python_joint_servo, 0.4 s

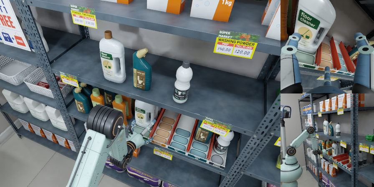R joints -1 40 133 8 -80 89, 579 -30 142, 98 -13 -14, -13 -99 1, 142, tips 0 -82 147, 71 41 146, -71 41 147. Torso joints 313. Base. Camera -69 -287 1071, 66 30 -69, 41 -91 0
arm.servo_j([-0.010, 0.701, 2.317, 0.144, -1.392, 1.553])
arm.gripper.move(0.142)
arm.move_thumb(0.000, -0.082, 0.147)
arm.move_index(0.071, 0.041, 0.146)
arm.move_middle(-0.071, 0.041, 0.147)
torso.move(0.313)
base.move(0.000, 0.000, 0.000)

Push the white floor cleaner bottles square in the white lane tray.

arm.servo_j([-0.256, 0.786, 2.121, 0.609, -1.322, 1.464])
arm.move_thumb(0.000, -0.083, 0.147)
